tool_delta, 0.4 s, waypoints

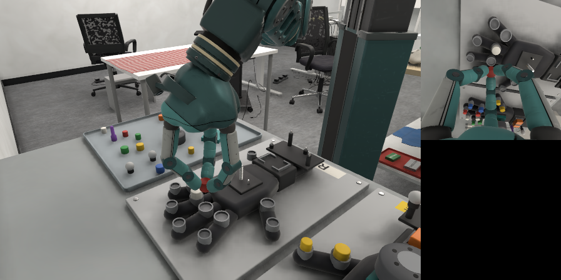R -14 236 329, 0 100 0, 95 0 32, 11, tips 0 -13 152, 12 7 152, -12 7 152. Base. Camera 332, -1 47 88, 100 3 0

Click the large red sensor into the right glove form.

R501499509500500500489t500517490i476486484m522487485 B500500500
